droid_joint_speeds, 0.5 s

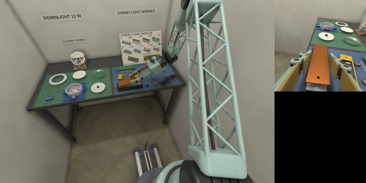R joints 16 57 100 63 69 24, 792 71 91, 0 87 -49, 100 0 0, 58. Torso joints 147. Camera 57 194 755, 65 -14 -74, -21 -98 0

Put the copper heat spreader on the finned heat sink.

[0.04, 0.08, -0.03, 0.06, 0.15, -0.08, 0.72, 0.000]
